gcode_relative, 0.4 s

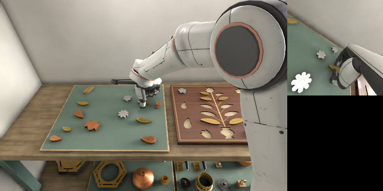R 589 378 15, -1 1 -100, 99 12 -1, 5, tips 24 46 155, 26 83 157, 9 61 104, -14 57 93, -30 55 84. Base. Camera -35 213 605, 74 19 -65, 22 -97 -4

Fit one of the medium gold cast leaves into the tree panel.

G91 G1 X0.3 Y-0.2 Z6.7 A0.0 B0.0 C0.0 S0.0
M100 (thumb) 0.4 5.5 -2.7
M100 (index) 1.3 -5.4 -2.1
M100 (middle) 0.1 0.2 -4.8
M100 (ring) 0.1 -0.2 -3.9
M100 (little) 0.9 0.6 -3.7
